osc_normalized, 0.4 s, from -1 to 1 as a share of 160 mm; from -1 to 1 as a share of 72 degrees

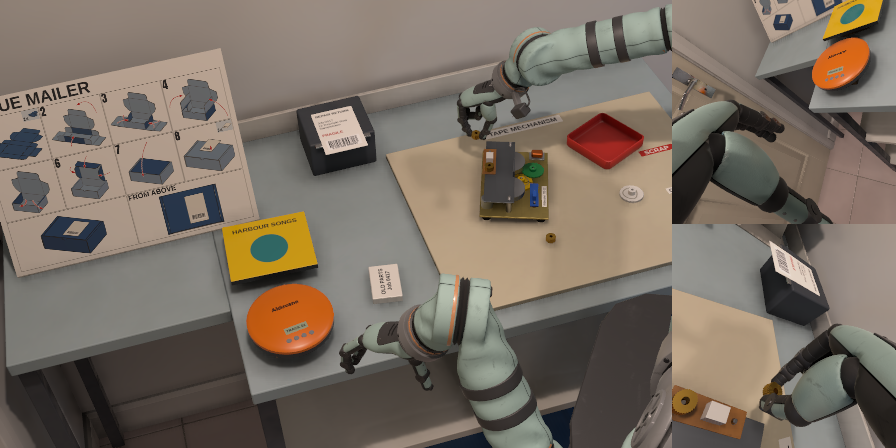R 466 -490 86, 0 0 -100, 100 -5 0, 4, tips 13 27 104, 13 50 105, 6 37 53. L 391 102 194, 0 0 -100, -100 0 0, 81, tips 13 10 103, 18 -89 104, 3 -89 105. Base. Camera 83 775 1222, 33 -62 -71, -92 -39 -8

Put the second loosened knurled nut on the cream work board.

[0.101, 0.046, -0.094, 0.003, 0.003, -0.222, 1.00, 0.000, 0.000, 0.000, 0.000, 0.000, 0.000, 0.000, 0.000, 0.000, 0.000, 0.000, 0.000, 0.000, 0.000, 0.000, -1.00, 0.000, 0.000, 0.000, 0.000, 0.000, 0.000, 0.000, 0.000, 0.000, 0.000, 0.000, 0.000]
